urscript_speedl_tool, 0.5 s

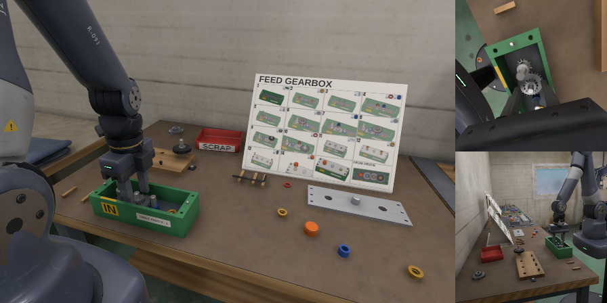R -197 340 412, 0 100 0, 30 -1 95, 41. Base. Camera 394, 1 48 88, 100 -2 0

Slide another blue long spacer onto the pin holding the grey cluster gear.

speedl(in_tool([-0.081, 0.004, -0.148, 0.00, 0.00, 0.00]), a=5)
rq_move(159)
set_base([0.000, 0.000, 0.000])
